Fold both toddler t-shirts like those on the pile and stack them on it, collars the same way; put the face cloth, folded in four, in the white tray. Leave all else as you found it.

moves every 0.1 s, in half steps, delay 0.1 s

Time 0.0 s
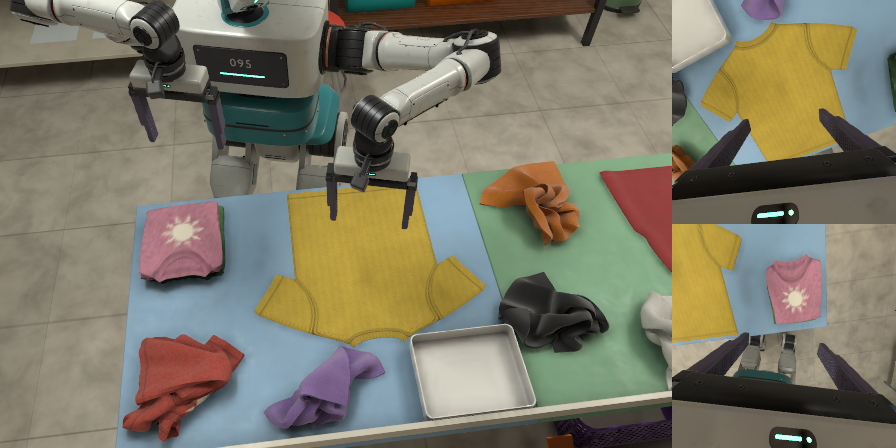C553 R426725467500600500401500516128e362670504 L515746434500600500401500516128e565691488

hold
B500500502
B500500507
B500500514
B500500520
B500500527
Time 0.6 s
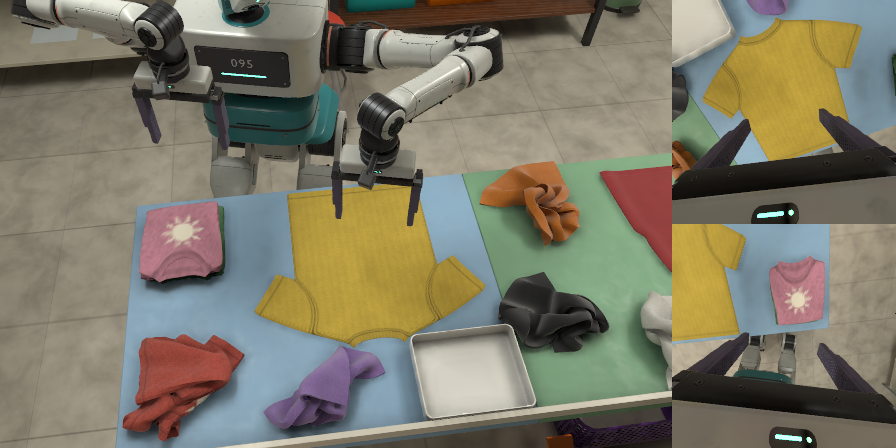C553 R428725466500600500401500513128e363670502 L518746435500600500401500513128e567691490

B500500534
R502500499 L503500501 B500500540
B500500546
B500500551
B500500557
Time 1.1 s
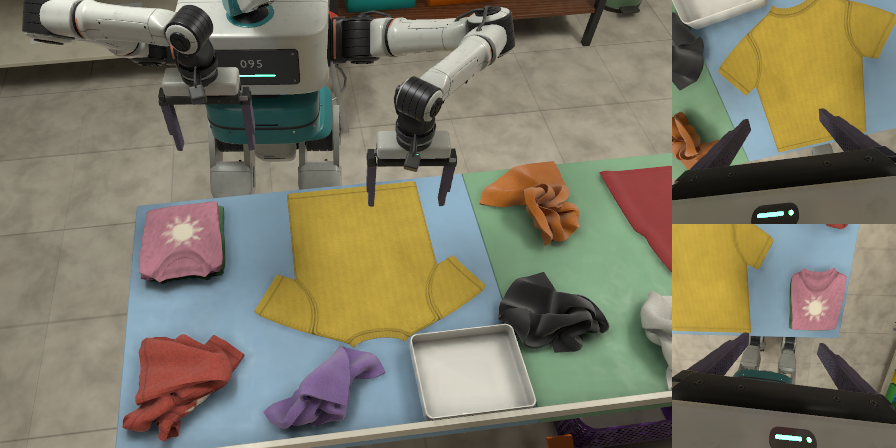C553 R442725463500600500400500498128e371670490 L536746447500600500400500498128e575692506

B500500562
B500500566
L501500502 B500500570
B500500573
B500500576
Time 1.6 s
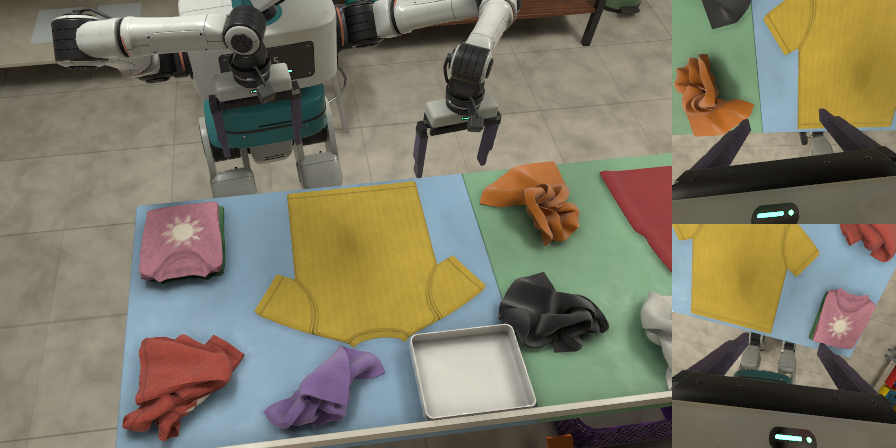C553 R465725463500600500404500473128e389670472 L560746471500600500404500473128e583692537

B500500579
R501500502 B500500581
B500500582
B500500583
B500500583
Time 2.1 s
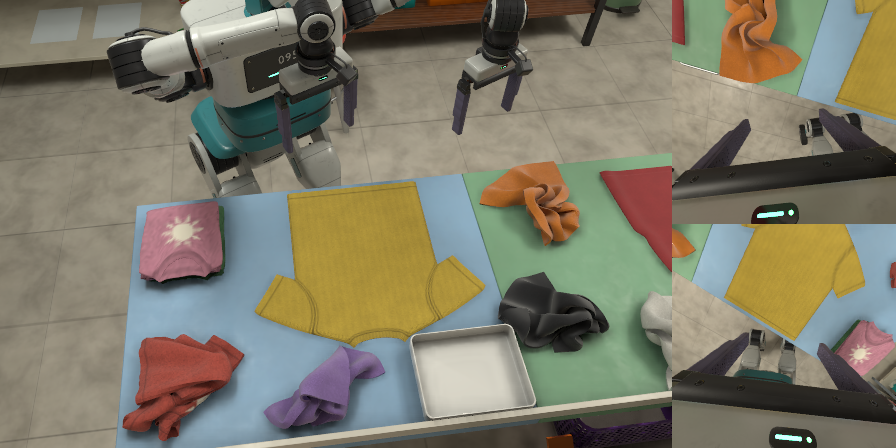C553 R496725472500600500418500443128e424670455 L583746511500600500418500442128e581692586

B500500583
B500500582
B500500581
B500500578
B500500576
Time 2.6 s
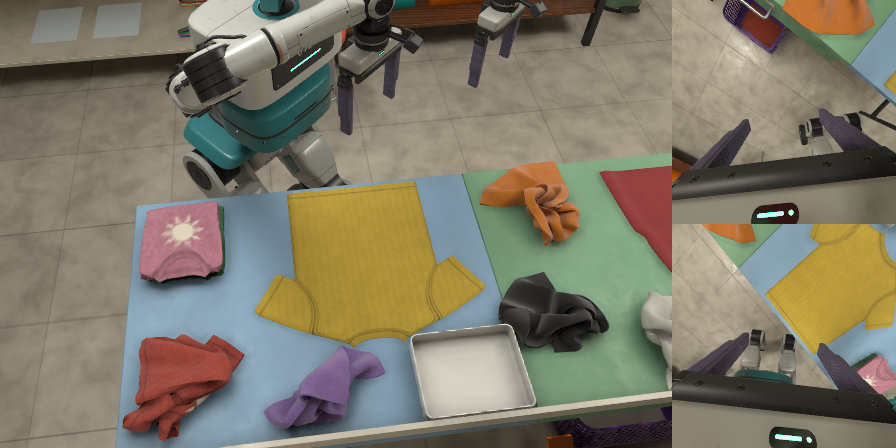C553 R517725488500600500438500422128e450670451 L590746549500600500438500422128e569692617

B500500573
B500500569
B500500565
B500500560
B500500555
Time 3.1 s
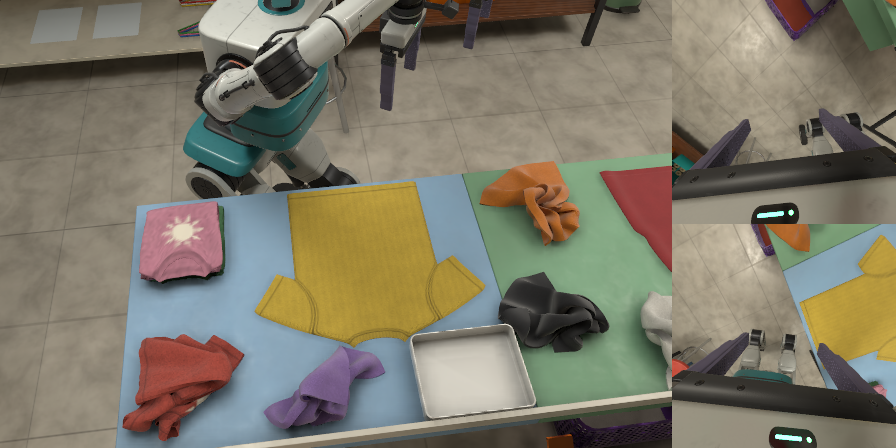C553 R533725507500600500460500408128e479670454 L587746586500600500461500408128e548692646

B500500550
B500500545
L502500499 B500500539
R499500498 B500500532
L499500498 B500500525
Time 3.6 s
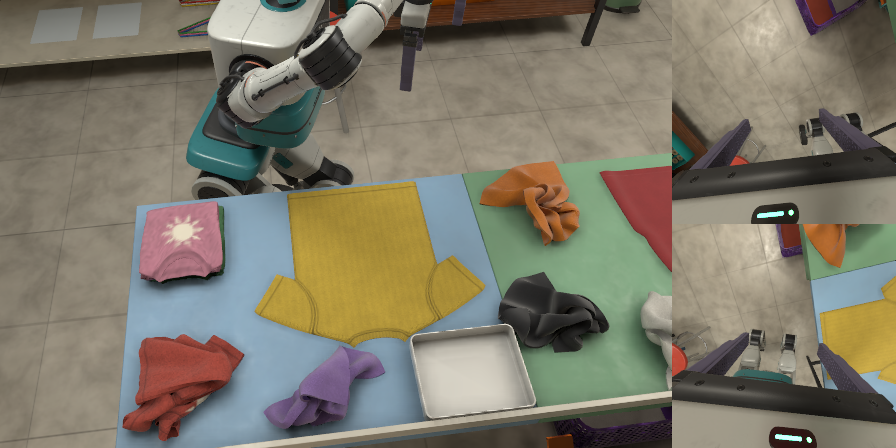C553 R540725522500600500477500403128e497670460 L579746608500600500477500403128e530692662

L499500498 B500500519
B500500513
L501500497
B506500501
R501500497 B519500500
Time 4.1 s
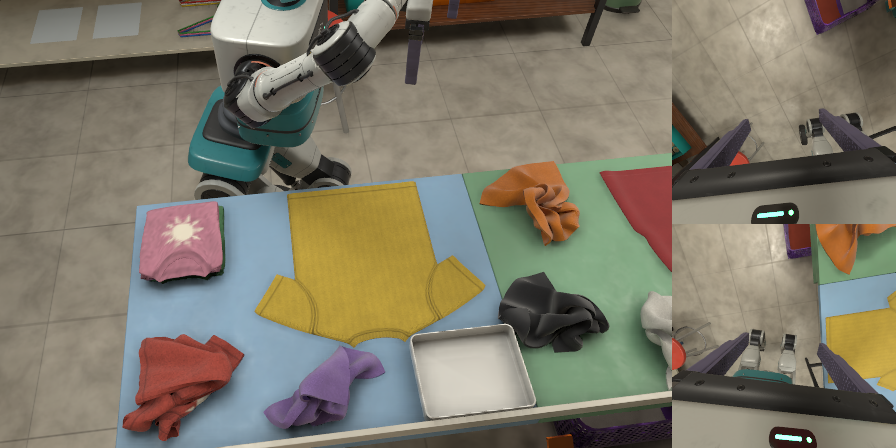C553 R542725526500600500482500402128e503670463 L577746614500600500482500402128e523692666

B535500500
B547500500
B554500500
R500500500 B556500500
B552500500
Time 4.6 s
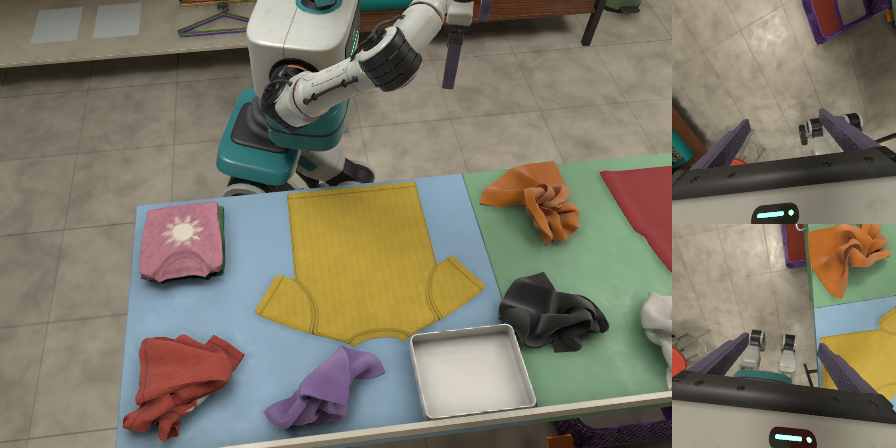C553 R564725522500600500482500402128e522670459 L599746610500600500482500402128e543692662

B543500500
B529500500
B514500500
B502500498
B498500492
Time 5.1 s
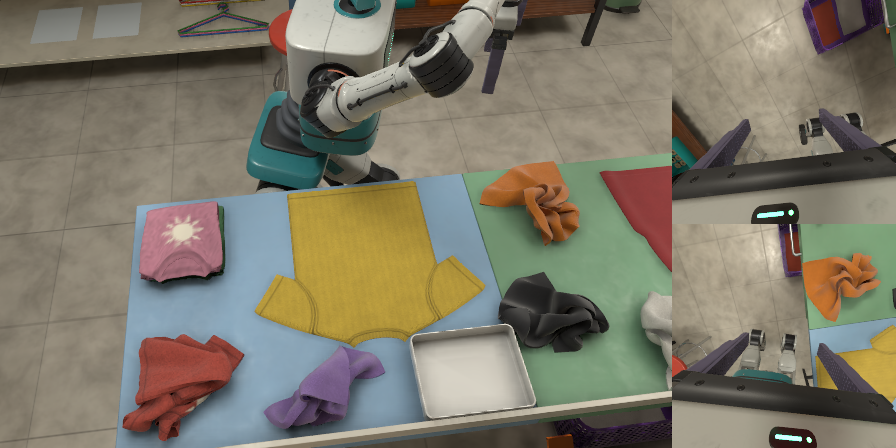C553 R581725518499600500482500402128e542670456 L616746607500600500482500402128e563691659

B499500483
B500500475
B501500467
B501500460
R499500498 L501500497 B500500453
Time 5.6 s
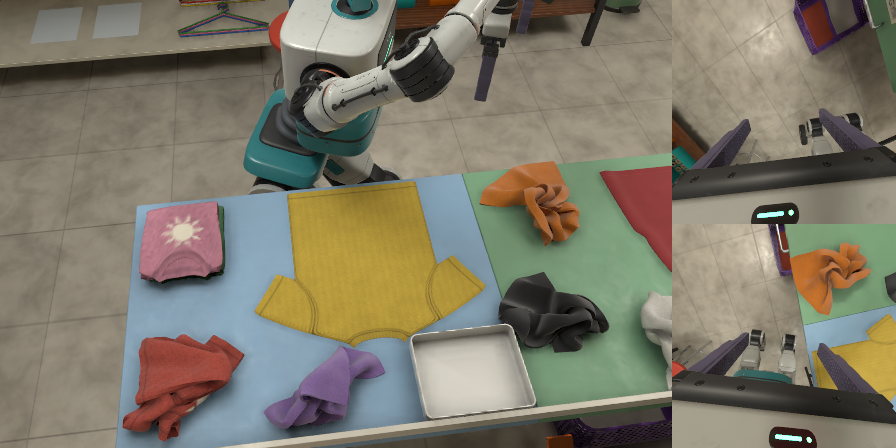C553 R577725511500600500473500404128e535670452 L620746596500600500474500404128e570692653

B500500446
B500500440
B500500436
B500500431
B500500427
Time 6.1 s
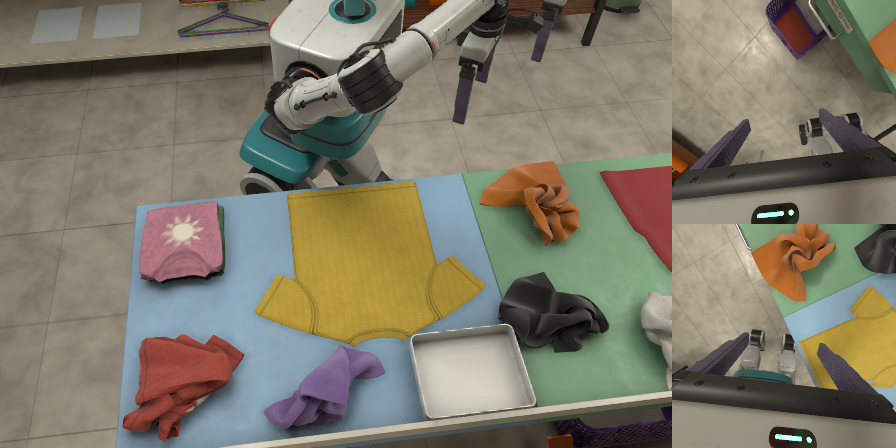C553 R567725493500600500453500412128e513670445 L628746566500600500453500412128e591691634

B500500423
B500500421
L499500498 B500500419
B500500418
B500500418
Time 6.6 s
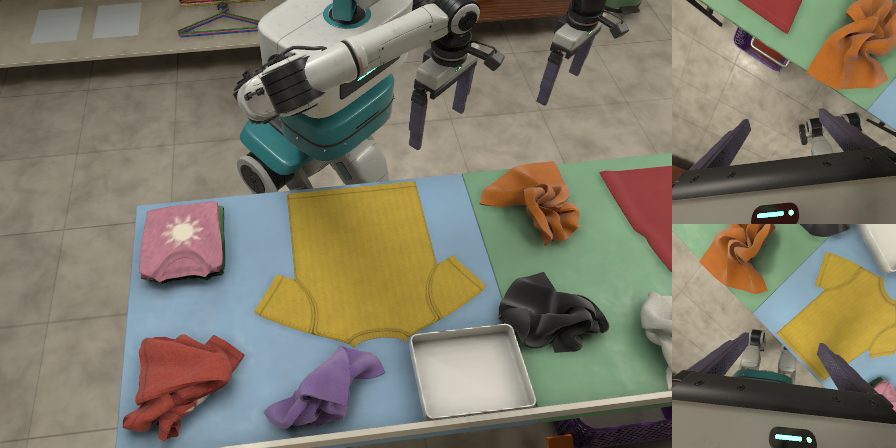C553 R547725473500600500428500430128e482670444 L627746525500600500429500430128e612691601

B500500419
B500500421
B500500423
B500500426
B500500429
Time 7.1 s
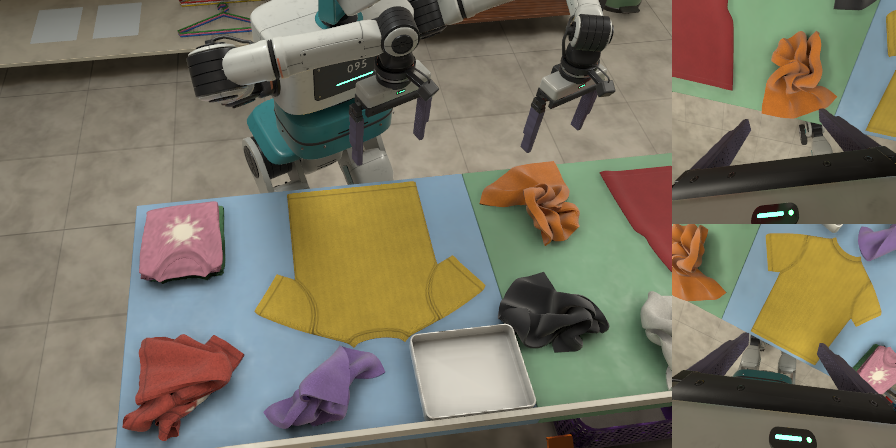C553 R522725460500600500411500455128e451670452 L613746485500600500411500455128e622691562

B500500434
B500500439
L503500501 B500500445
B500500452
B500500458
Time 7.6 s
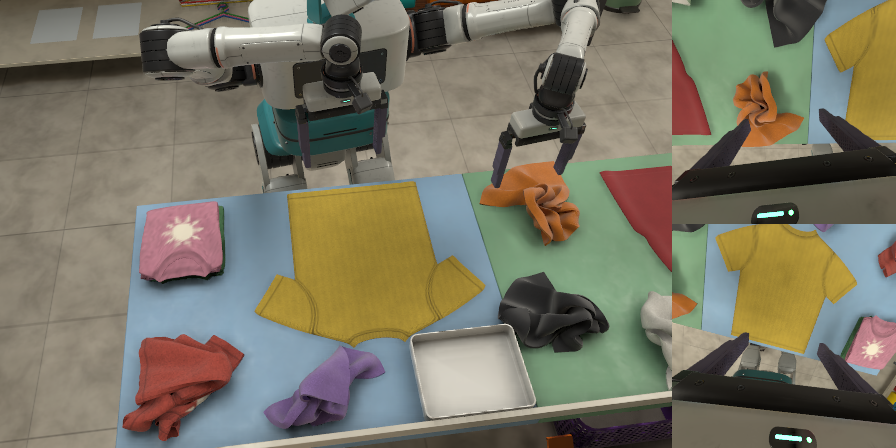C553 R500725456500600500403500477128e428670465 L595746459500600500403500477128e622691530

B500500465
B500500473
L501500502 B500500481
B500500489
R502500499 L503500501
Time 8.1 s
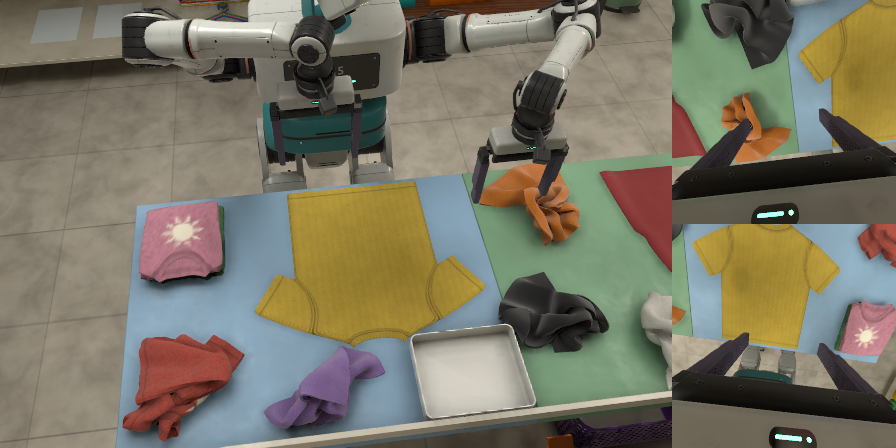C553 R490725455500600500401500488128e419670474 L585746448500600500401500488128e619691515

hold
hold
hold
R515504507500500500495 L495500493500500500495
R534508517500500500485 L490502484500500500486
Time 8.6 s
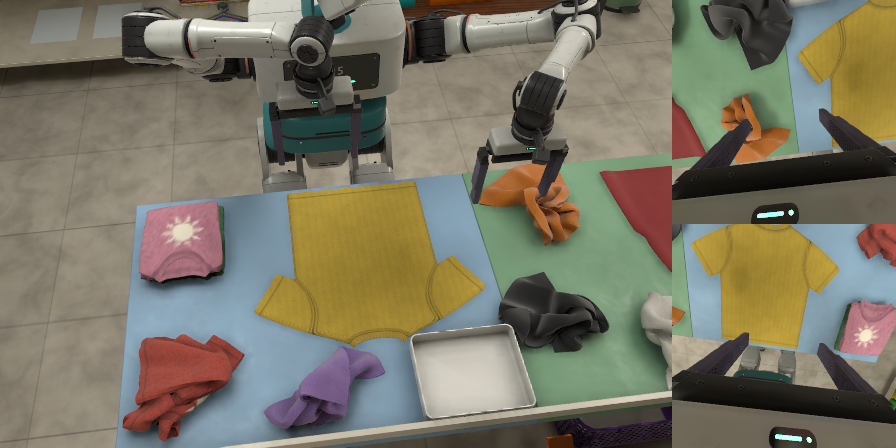C553 R490725455500600500401500488128e418670474 L585746448500600500401500488128e619692514

R552514526 L485504476
R563520532500500500473 L480504469500500500474
R571528536e560492502 L479508465
R576532538499500498475e565494502 L478512463500500500478
R576536538e564500500 L478516463
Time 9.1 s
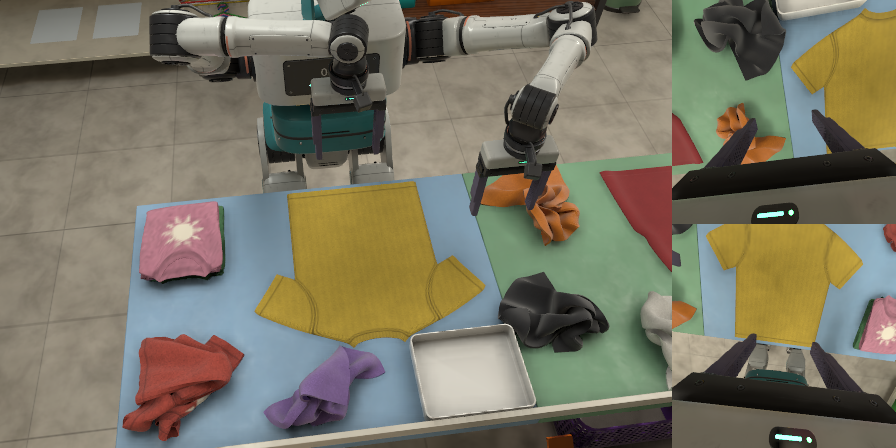C553 R506730464499600500401499488091e431668473 L580748440500600501401500488092e614690507

R571542536502500499487e564504500 L477518466498500501488
R564544534 L479522467
R558546532499500498488 L480524469500500500488
R555550529 L483526470
R550552526499500498488 L483528472497500499488
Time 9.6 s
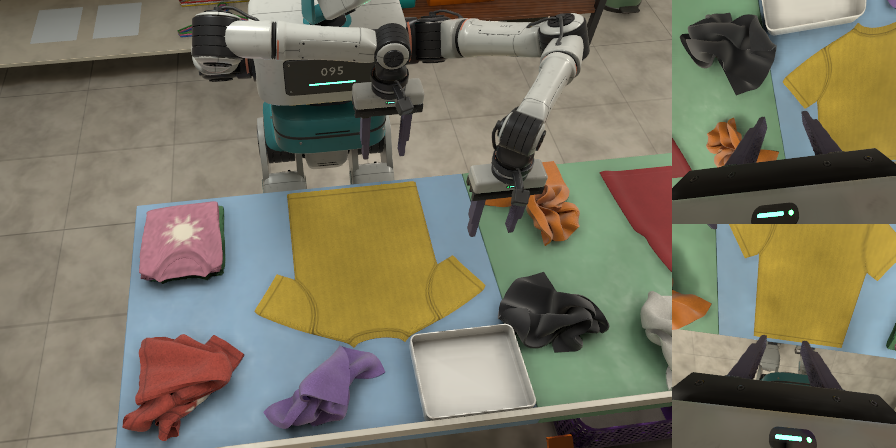C553 R525742473499600500401499488064e448670474 L574754431500600501401500488065e608691499

R545554524 L484530474
R541554524500500500488 L485532476498500501489
R533556522 L485534478
R528554518 L489532481500500500500
R516534509501498497500e513528484 L493520488
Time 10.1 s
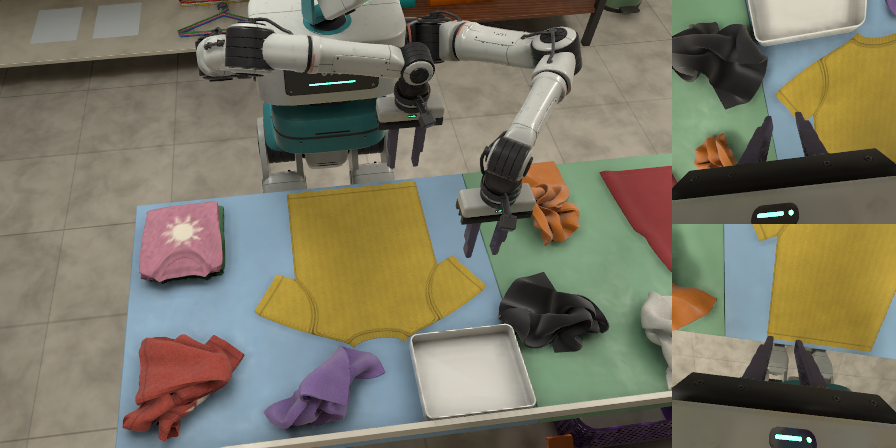C553 R536758480499600500401499488040e462675474 L570762424500600500401500488042e604694492

R505510502e500532477
R500502500499500498493e496530476 L499502498500500500493
R506522506e507528485 L498514494
R512548510e519534487 L493532488e491506488
R515562512e523552481 L492546484
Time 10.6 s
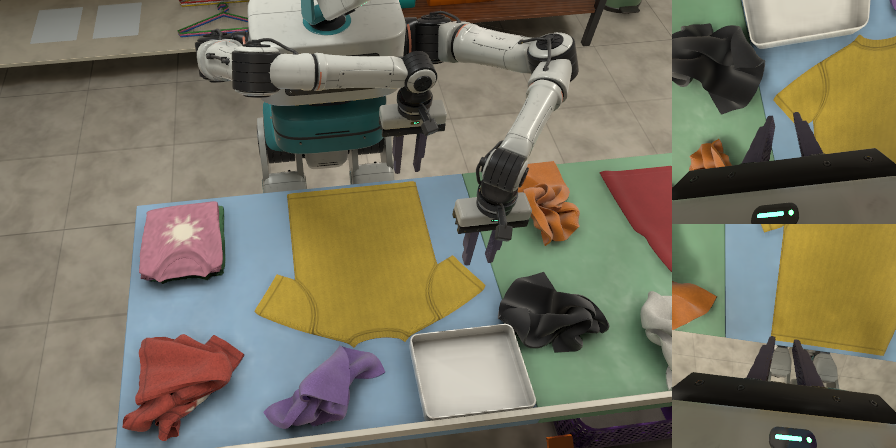C553 R538764481500600500401500488033e464683469 L569766422500600500401500488035e603695490

R512562510e519562476 L493552488
R509552507e515552482 L495546491
R504540505e509536488 L495534493498500501500
R501524502e504524492 L499520496
hold
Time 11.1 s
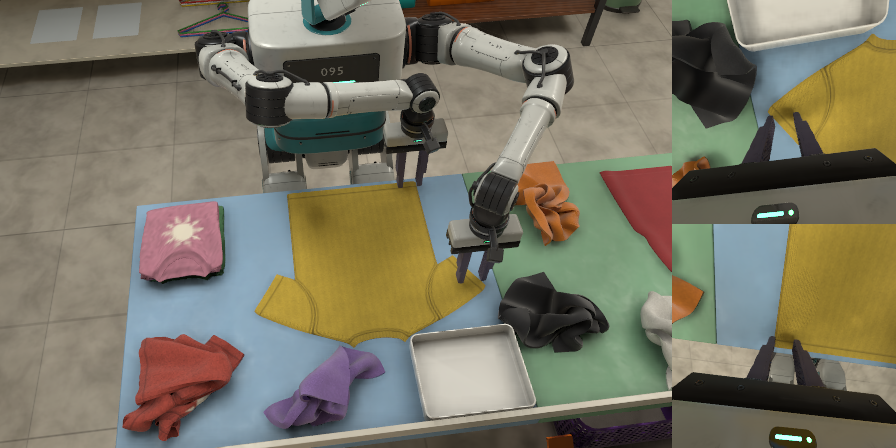C553 R540778484500600500401500488033e469696464 L568778420500600500401500488035e601700486

hold
hold
R498504501 L499504498
R498508501 L497508497
R497508499 L496510495
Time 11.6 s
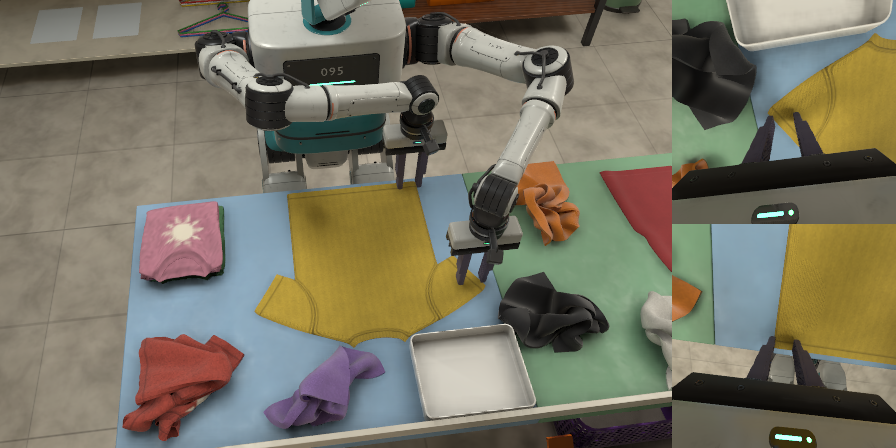C553 R540779483500600500401500488033e469698464 L568779419500600500401500488035e601700486

R496508499 L498508494
L499504496
R500502500
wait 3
R500502500 L500502500
R500504500 L500506500
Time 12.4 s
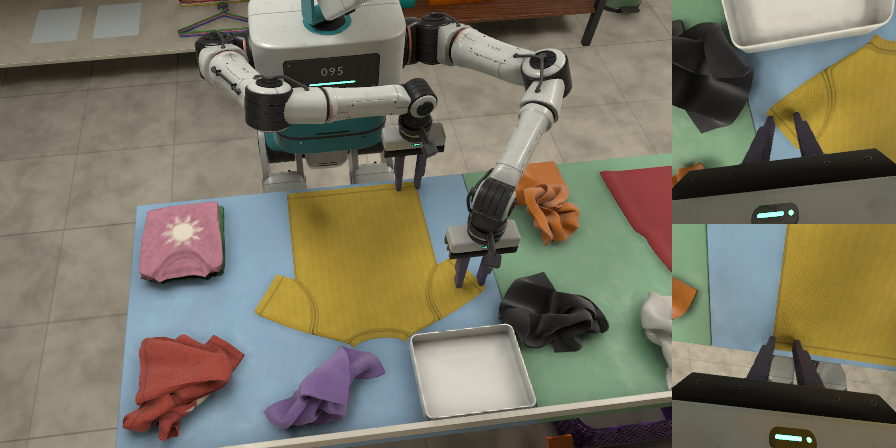C553 R540780483500600500401500488033e468698463 L567780418500600500401500488035e600701485

L500508500
R500502500
R500504500 L500508500
hold
R500504500
hold
R500506500
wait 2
R500504500500500500494 L498508501500500500493
R497504499 L496508499
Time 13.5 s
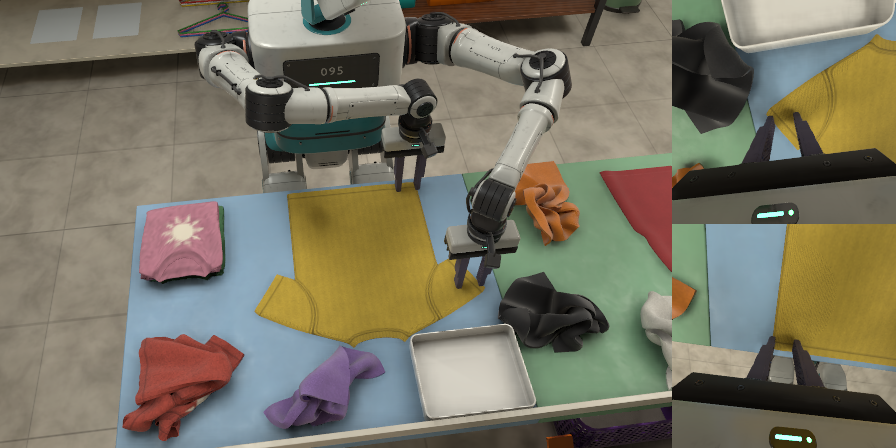C553 R540781483500600500401500488032e469699463 L567780418500600500401500488035e600701485

R496506499500500500490 L494508500502500499490
R493504498 L494508500503500501490
R493504498500500500493 L494508500501500502490
R493506498 L494508500500500500490
R493506498502500499495 L492508501500500500490
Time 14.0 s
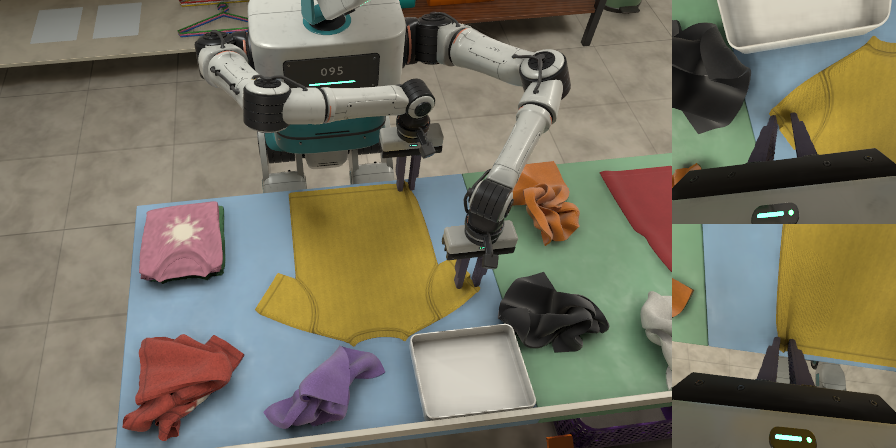C553 R538781483500600500401500488015e468698463 L566780418500600500401500487016e599701484

R493506498 L494508500500500500495
R493506498500500500497 L494508500503502501492
R493506498 L494508500
R493506498501500502495 L492508501500500500495
R493506498 L492508501
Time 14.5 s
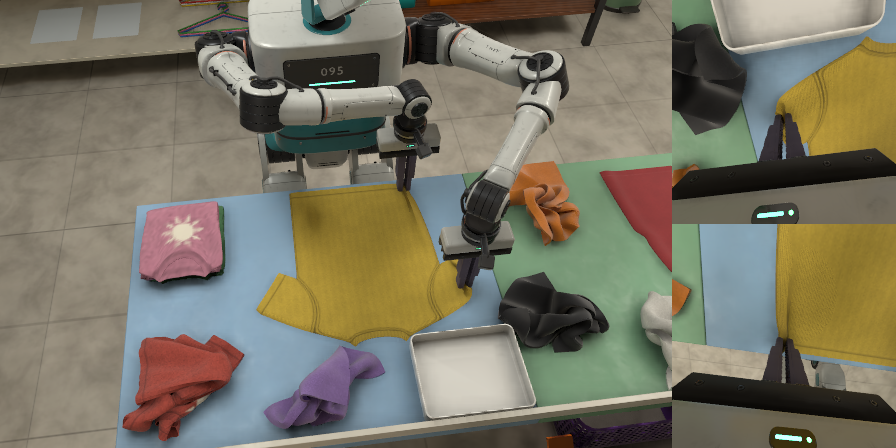C553 R537781483501600500401501488004e466698462 L564780418500600500401500488004e599701484

R493506498 L494508500
hold
hold
hold
R497502497499500498500 L498500501
R497500497499500496500 L498490501501500497500
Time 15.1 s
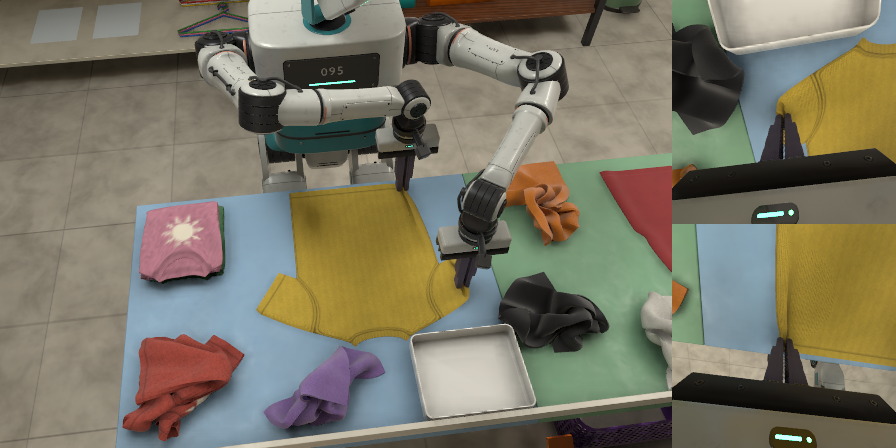C553 R536781483500600500401500488004e466698462 L563780418500600499401500488004e598701484

R497496499500500494500 L494476500501500496500
R497490499502500493500 L491464499498500494500
R496488499501500491500 L489460498498500494500
R496488499500500489500 L484458497498500494500
R496488499500500489500 L480458499497500492500
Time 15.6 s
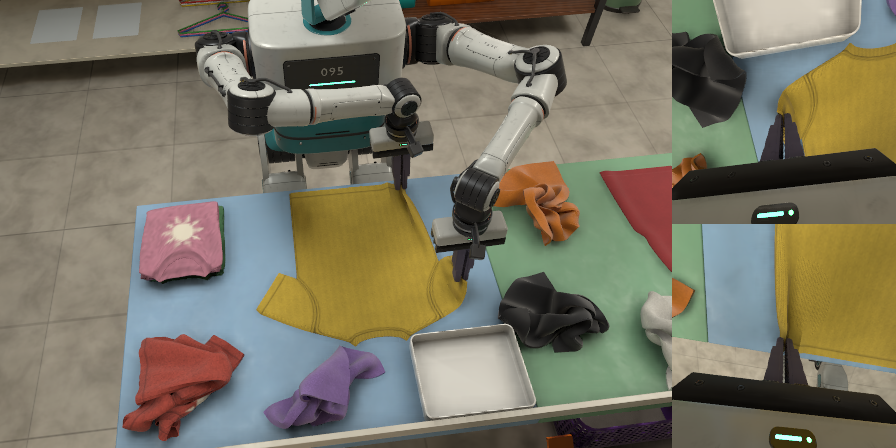C553 R535778483508600501401508488004e459697460 L561771418505600498401505488004e595696483

R494488500500498489500 L476462498497502492500
R491490499502500489500 L471464496497502492500
R491490499502500489500 L466466495497500492500
R491492499502500489500 L463472497497500492500
R489492500501500491500 L460476495497500492500
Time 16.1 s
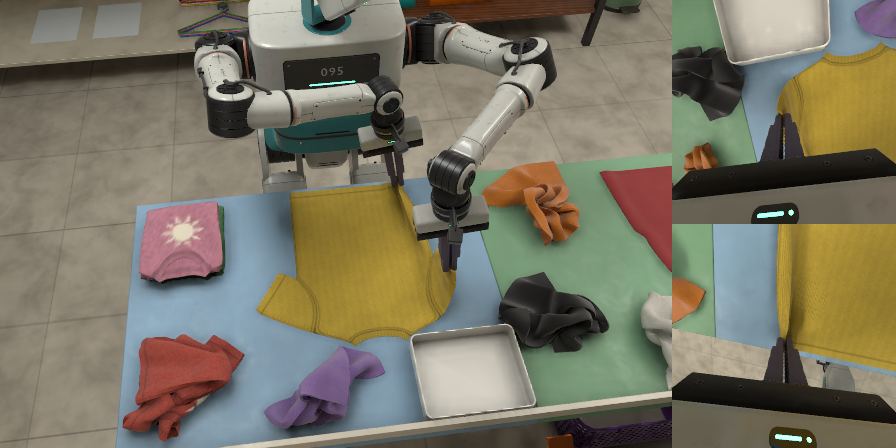C553 R533775483518598501402518488004e452697458 L553762417512599496401511488004e589692482

R489494498503500490500 L457480494497500492500e457482488
R489494498502500489500 L456484495498500494500e455482489
R489496498500500489500 L456488495498502494500
R489498498500500489500 L456492495497502492500
R487500498503500490500 L453496494495500493500
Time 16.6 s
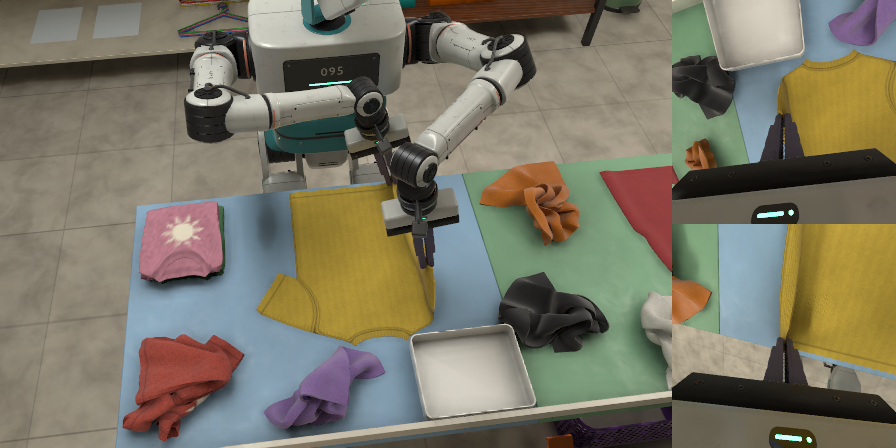C553 R530774482527596503405527488004e443697456 L541758416518598494402517488004e578688478

R487500498503500490500 L453502494495500493500
R489500498500500489500 L453508494497502492500
R487502498500500489500 L453510494497502492500
R487504498502500489500 L456512495497500492500
R489504500502500489500 L458516496497500492500
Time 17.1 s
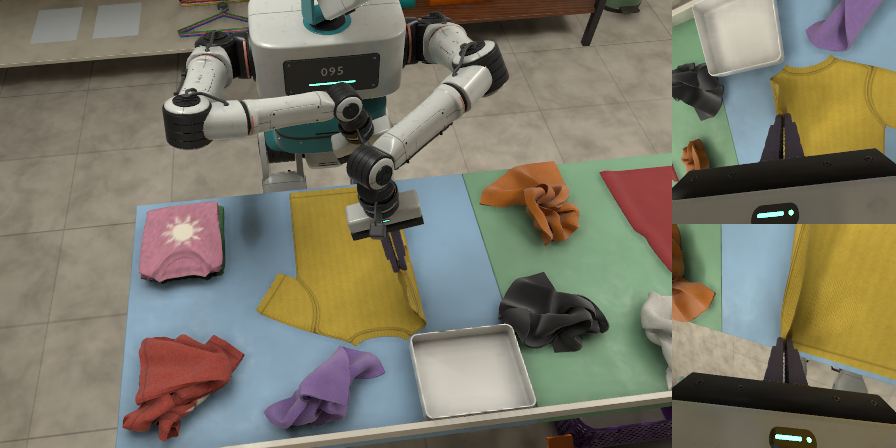C553 R527774482537593504408537488004e433700454 L528759414525596490404524489004e565688475

R489504500500500489500 L460524495497502492500
R489506500500500489500 L462528495495502493500
R490508497502500489500 L464532494495502493500
R493508498502500489500 L469536496497502492500
R494510500502500489500 L475540496497502492500
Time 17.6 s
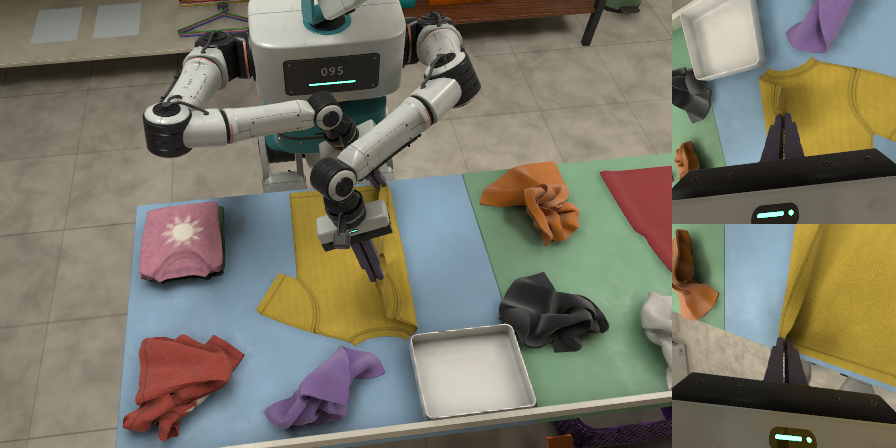C553 R524776481547588505412547489004e423704454 L518766413532594488405530489004e552692472

R494510500502500489500 L482540496495502493500
R496510499500500489500 L487540498497502492500
R497508499501500491500e480510503 L489536500498500494500
R500508500502500493500 L493530498499500496500
R500506500500500494500 L497522499499502496500
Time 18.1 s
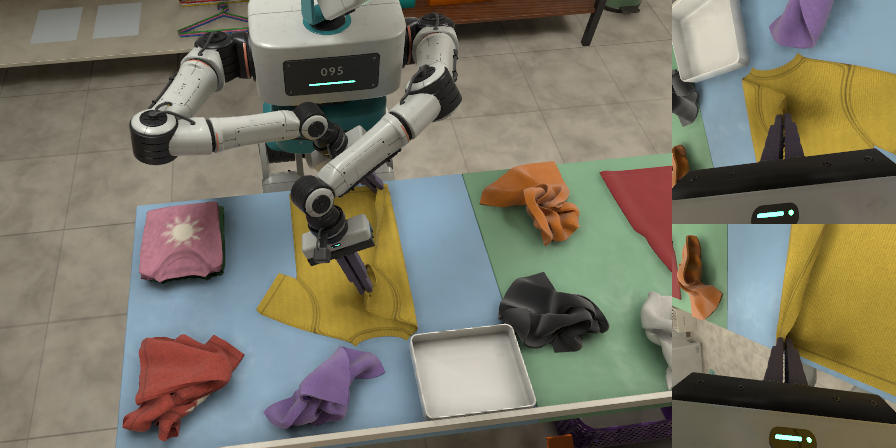C553 R523778481555583506417555490004e415709454 L514776412537591485407536489004e544698470

L498512501
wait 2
L502502499
hold
R500500500500500500510 L502502499500498500510
R500500500499500504504 L500500500499498503504
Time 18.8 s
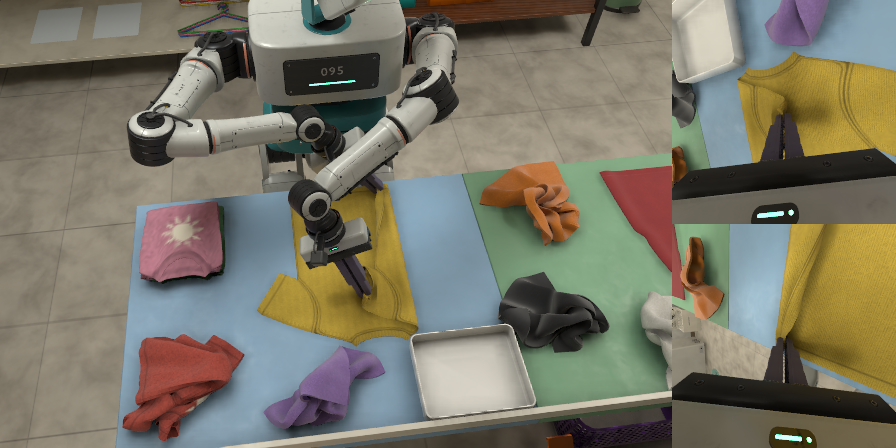C553 R523779481557582506419557490004e414710455 L513779412539591484408537489004e543700470

R497500499499500509512 L497498499499500504513
R497498499498500513500 L497498499499500509500
R496498499498500518516 L496498499498500511515e522486503
R498498501498498518500 L496496499498500511500
R497498499498500513500 L496498499499500509500
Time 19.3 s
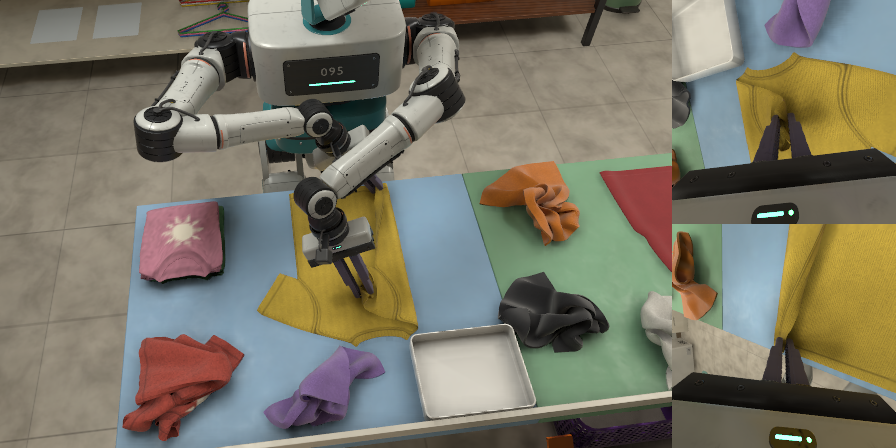C553 R522778481548587505413549489008e419706454 L513778412533593483406532488021e546698470

R497500499
L500498500499500503500
hold
L500500500
hold
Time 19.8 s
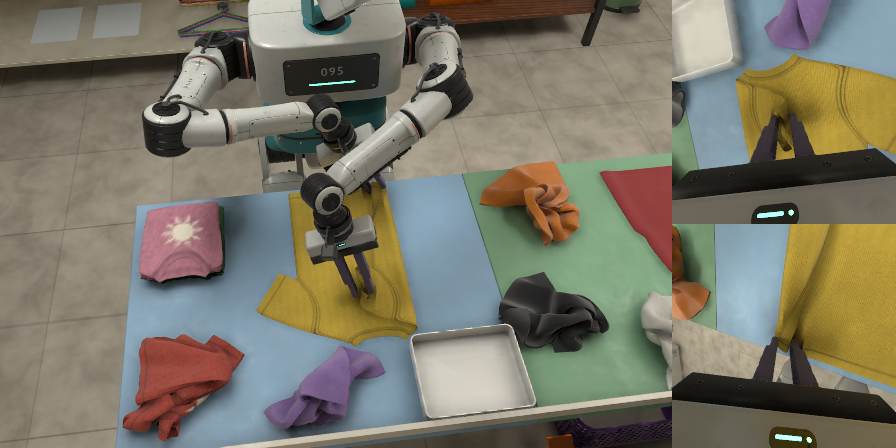C553 R522778481543590504411543489022e422704454 L512778412529594482405527488021e549697470

hold
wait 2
R499500498500500506500 L500500500501500502500
R501500497500500511500 L500500500500500506500
R501500497498500518500 L500502500500500511500
R499500496498500524500 L497502499498500513500
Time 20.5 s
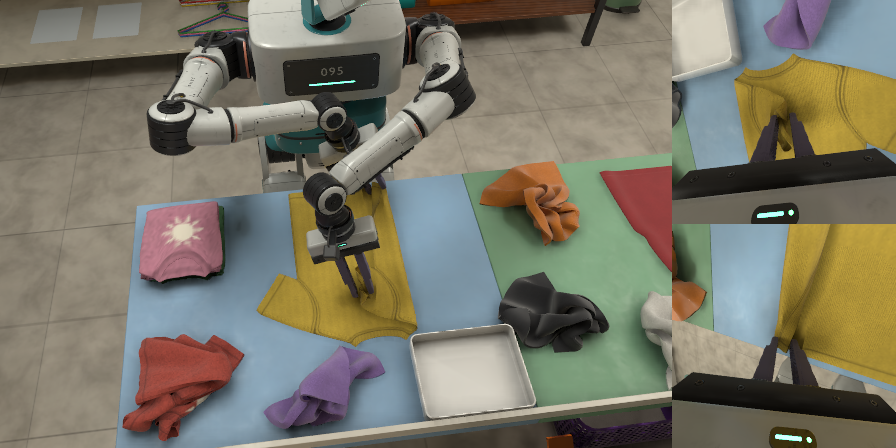C553 R522778481536593504407536489022e427702454 L512778412525595483403523488021e552697470

R499502496498500529500 L496502499497500516500
R499502498496500531500 L494502500498500518500
R494500500496500529500 L489500500498500518500
R485500499496500525500 L482502498497500516500
R473502497499500520500 L468502495498500513500
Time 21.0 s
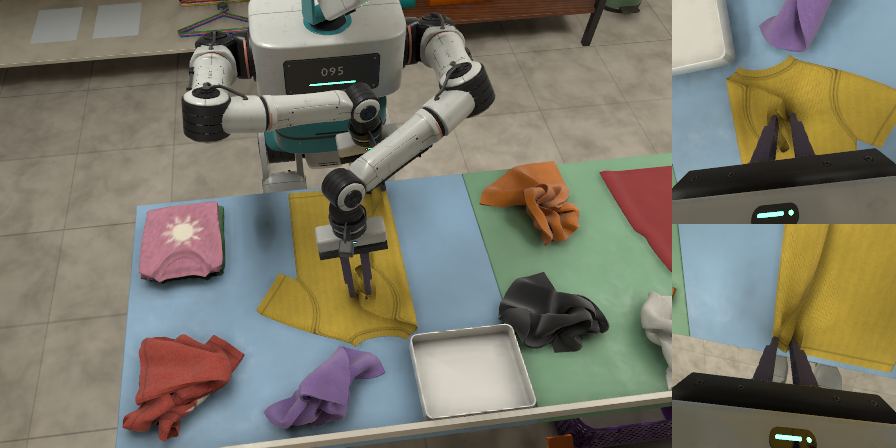C553 R521778480512599502401512488022e441697456 L510778412511597480401509487021e559696471

R466502493498500518500 L457500494498500513500
R464500494498500513500e498486505 L454500496500500511500
R466498495498500507500 L456498495
R469496496 L463494497499500503500
R471492498 L474490499
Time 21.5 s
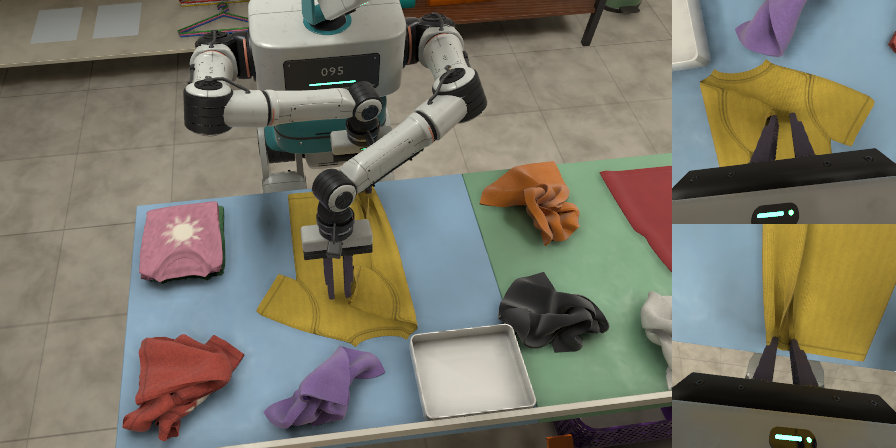C553 R511778479500600500401500488022e441694457 L498778410503598480401500487021e555699469

R477484496 L489482500
R479478495 L497476503
R482472496 L498472507
R486468497 L498472507
R490472497 L500474506
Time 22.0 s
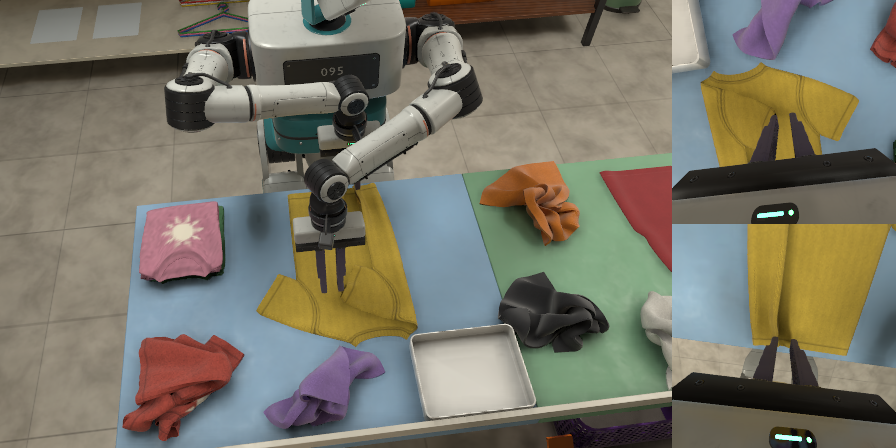C553 R506772478500600500401500488022e435692457 L496772411502598479401500487021e554697470

R494480496 L501480504
R497490499 L501490502
hold
R500500500
hold
R497500499 L503500501
R482496498 L514498503502500499500
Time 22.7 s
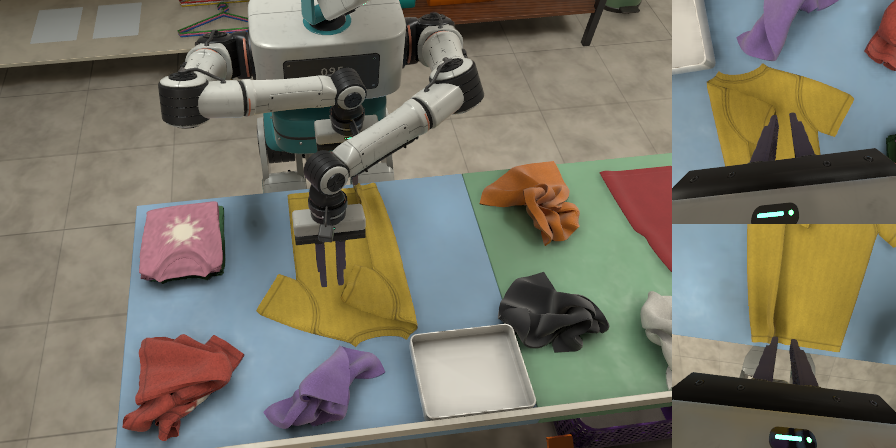C553 R505769477500600500401500488022e432690458 L496769412502598479401500487021e554694471

R464490496500500500504 L530494506503500501504e525486506
R445486488 L546488511504500501500
R430482483501500502507e424496513 L560486519506500500506
R420480478e414498521 L563486528509500501500
R418480473501500502505 L564484534509500501503
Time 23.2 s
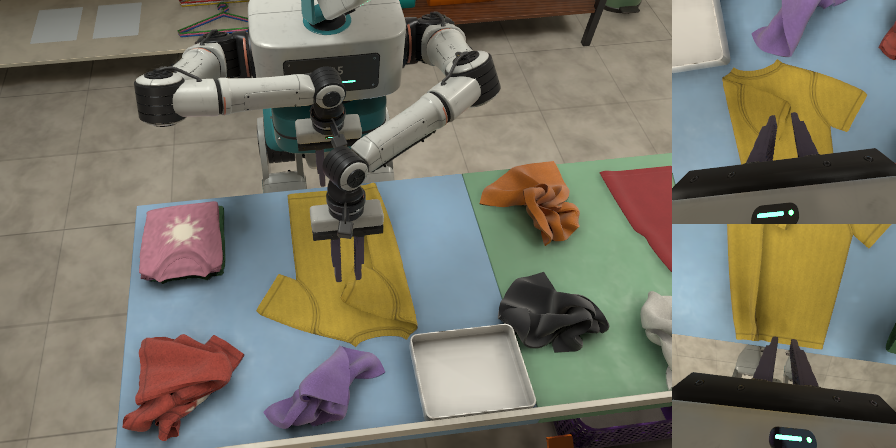C553 R493766475500600500401500488028e420690460 L506767415502598482401500487027e563691473

R420484467 L555484540509500501500
R428486465501500502503 L543488542508500499500
R436490464 L525490544508500499500
R443494459 L511494547509500501500
R447498449e455512523 L500494558509500501500
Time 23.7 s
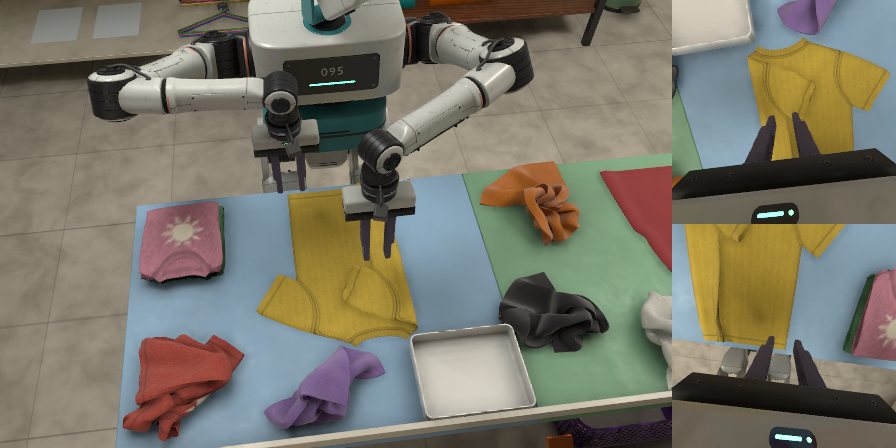C553 R473761466500600501401501488036e397694467 L519763425501599489401500487030e578688478

R451500437 L492496571508500499503
R455500423498500501500 L485496588506500500500e516478520
R460502413 L482498598506500500500e516476522
R467500410 L481496600507500502500e511478519
R478500410 L481498594507500502500e505482515
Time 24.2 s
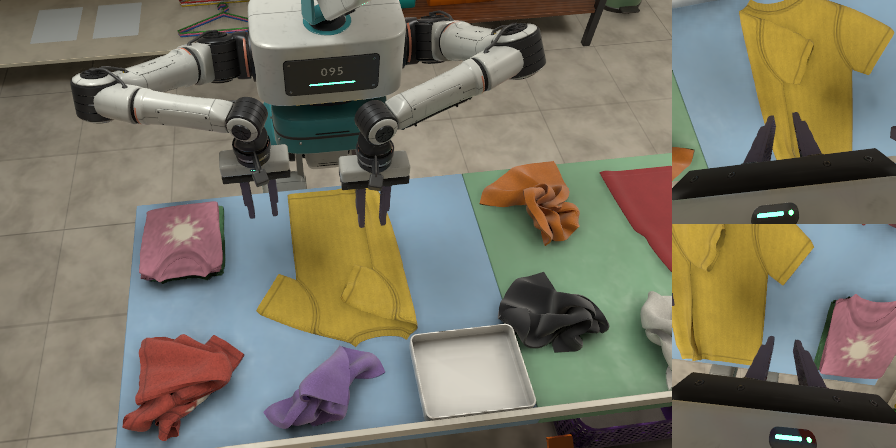C553 R459761445501600501401501488036e388700470 L516762449501600495401500488033e584682484

R489500417 L479500582507500502500e499486509
R500502423 L475500566506500500500e491490503
R510506428 L457504552504500501500e468490493
R518510432 L437510542e445490484
R524516436 L416516533e422492477
